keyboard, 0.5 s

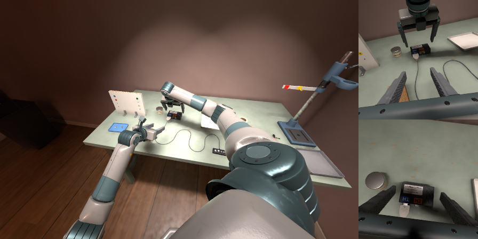R -36 552 758, 12 89 44, 97 0 -25, 128. L -137 532 548, 31 50 81, 93 0 -36, 69. Camera 624, 0 65 76, 100 0 0

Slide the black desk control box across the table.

R> d3 f37 w12
